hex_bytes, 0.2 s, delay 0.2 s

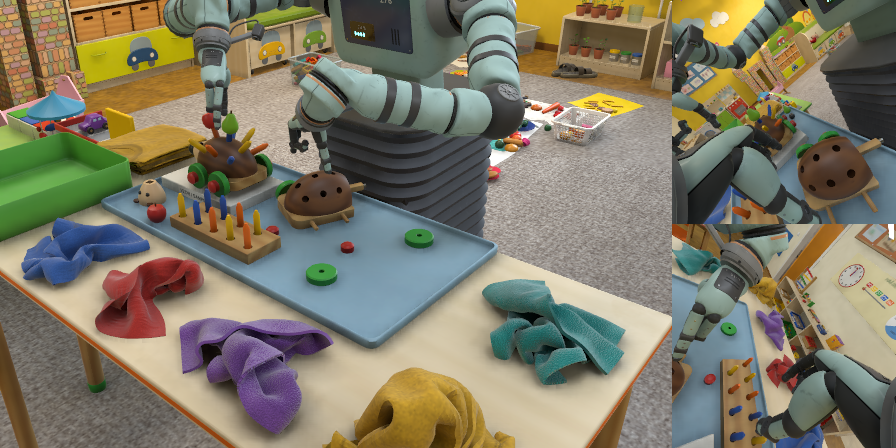R -206 392 1128, 1 100 0, -2 0 -100, 36, tips 13 6 104, 13 72 105, 5 37 62. L -51 464 1106, 9 98 18, 65 8 -76, 59, tips 13 9 103, 13 -88 104, 5 -37 63. Base. Camera 609, 0 47 88, 100 1 0

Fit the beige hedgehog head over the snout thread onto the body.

7FC8007FB8008008008E68008008008008008008008008008327A08BE7FA8378BC44F800800800800800800800800800800800800
